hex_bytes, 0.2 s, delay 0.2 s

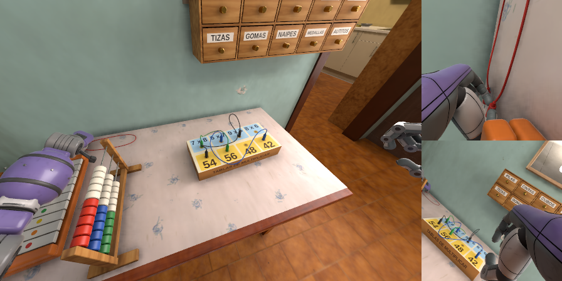R 346 210 178, -34 85 41, -54 -53 65, 11, tips 17 28 107, 18 66 108, 6 43 74, -10 40 66. L -576 465 423, -67 74 6, -1 7 -100, 1, tips 17 -34 107, 19 -56 108, 6 -44 69, -10 -40 61. Base. Camera 469, 0 69 72, 100 0 0

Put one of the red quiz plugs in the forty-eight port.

800800800800800800E108008008008008008008008008008008008007577F1743800800800FFD7EF84F8327EC7C48338017FF7E88007F87EE800800800
